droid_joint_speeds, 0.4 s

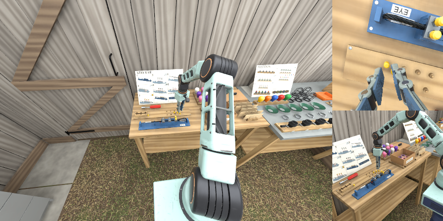R joints 18 55 19 78 -21 50 -22, 622 -63 65, 1 0 -100, -48 88 0, 19. Torso joints 438. Base. Camera -1 126 725, 68 -8 -73, -12 -99 0

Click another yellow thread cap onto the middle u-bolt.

[0.02, 0.02, -0.02, 0.08, -0.02, -0.12, 0.00, 0.87, 0.000, 0.000, 0.000, 0.000]
